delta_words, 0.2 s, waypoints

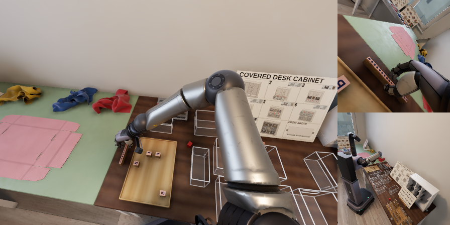R -194 580 303, -4 100 0, -99 -4 12, 23, tips 12 22 104, 20 57 105, 5 57 105, -8 34 55. Base. Head -20 49. Camera 611, 0 76 65, 100 0 0

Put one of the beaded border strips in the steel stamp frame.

R down 6 open 1t500500500i500501500m500500500r500500500 B500500500 E501500
